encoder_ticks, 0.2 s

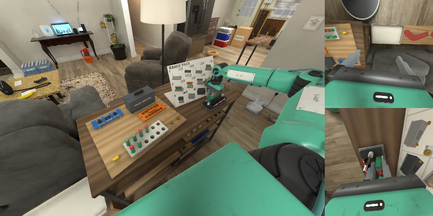R joints 105 79 -119 83 -85 76 -95, 528 -639 81, 0 0 -100, 99 14 0, 20. L joints 151 69 -123 123 120 -100 50, 405 349 367, 0 0 -100, 0 100 0, 110. Torso joints 626. Base. Head -28 45. Camera 126 -39 599, 63 -33 -71, -46 -89 0
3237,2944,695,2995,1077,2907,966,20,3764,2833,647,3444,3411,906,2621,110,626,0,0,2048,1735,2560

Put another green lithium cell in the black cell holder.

3229,2941,694,2992,1079,2898,964,10,3764,2833,647,3444,3411,906,2621,110,626,0,0,2048,1736,2560
